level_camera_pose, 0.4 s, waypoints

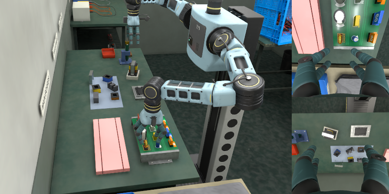R -51 549 1520, 0 100 0, 19 0 -98, 112, tips 19 -66 131, 19 66 131, -19 66 131, -19 -66 131. L 42 702 846, -3 100 0, 98 3 18, 49, tips 18 33 131, 19 -33 131, -19 -33 131, -19 33 131. Base. Camera 826, 2 52 85, 100 -4 0
R487637630500600500519500402112t500500500i500500500m500500500r500500500 L510676461497600500598503518049t500500500i500500500m500500500r500500500 B500500500

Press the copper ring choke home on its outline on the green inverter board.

L514657453499600501598501518050r500501500
